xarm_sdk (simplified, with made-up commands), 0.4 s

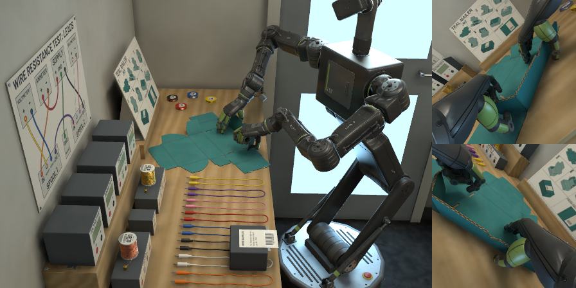R 384 -321 17, 3 1 -100, 100 7 3, 73, tips 16 17 126, 21 104 125, 5 107 126, -12 107 122, -27 101 104. L 413 -156 26, 24 -17 -95, -77 56 -30, 29, tips 16 -16 107, 16 -77 108, 6 -44 74, -9 -41 66, -21 -39 59. Base. Camera 1180 1302 1051, -34 -78 -53, -92 40 0
right.set_servo_cartesian([383.7, -320.7, 17.0, 178.1, -0.5, 94.2])
right.set_gripper_position(648)
right.move_thumb(16.1, 17.5, 126.2)
right.move_index(20.7, 104.4, 124.6)
right.move_middle(4.7, 106.9, 126.3)
right.move_ring(-12.3, 107.1, 121.5)
right.move_little(-27.0, 101.3, 103.8)
left.set_servo_cartesian([412.8, -156.3, 26.3, -162.7, 0.5, -126.0])
left.set_gripper_position(260)
left.move_thumb(15.9, -16.2, 106.8)
left.move_index(16.0, -77.1, 107.7)
left.move_middle(6.0, -43.9, 73.9)
left.move_ring(-9.5, -40.6, 65.6)
left.move_little(-21.1, -39.3, 59.3)
base.move(0.0, 0.0, 0.0)

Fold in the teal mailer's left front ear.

right.set_servo_cartesian([382.3, -321.9, 13.8, 178.0, -0.3, 94.2])
right.set_gripper_position(702)
right.move_thumb(14.4, 10.9, 126.3)
right.move_index(20.7, 106.1, 123.9)
right.move_middle(4.6, 107.1, 126.0)
right.move_ring(-12.8, 107.2, 122.0)
right.move_little(-26.9, 101.6, 104.2)
left.set_servo_cartesian([418.0, -179.9, 26.1, -162.7, 0.2, -141.8])
left.set_gripper_position(255)
left.move_thumb(15.8, -16.5, 106.7)
left.move_index(15.6, -76.5, 107.2)
left.move_middle(6.0, -44.0, 73.9)
left.move_ring(-9.5, -40.6, 65.7)
left.move_little(-20.9, -39.3, 59.4)
